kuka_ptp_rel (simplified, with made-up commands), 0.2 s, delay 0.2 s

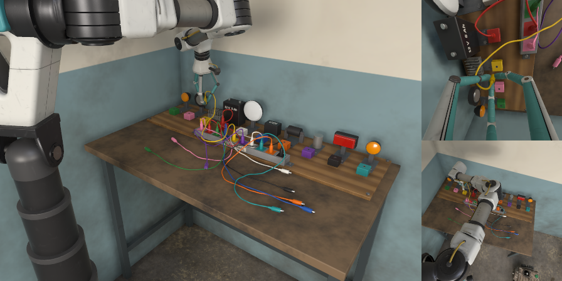R joints 86 42 -107 81 79 -60 -69, 724 -299 119, 24 0 -97, -38 92 -10, 7, tips 0 -9 197, 11 7 199, -7 3 198. Torso joints 459. Base. Camera -589 -516 608, 88 13 -46, 14 -99 -1

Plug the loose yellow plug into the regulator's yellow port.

PTP_REL {A1 -2.27, A2 0.27, A3 1.36, A4 -2.25, A5 2.62, A6 2.36, A7 -3.77}
GRIP(8.6)
SET_thumb({thumb_x 0.0, thumb_y 1.0, thumb_z 0.0})
SET_index({index_x -2.0, index_y -1.0, index_z -1.0})
SET_middle({middle_x 1.0, middle_y -1.0, middle_z -1.0})
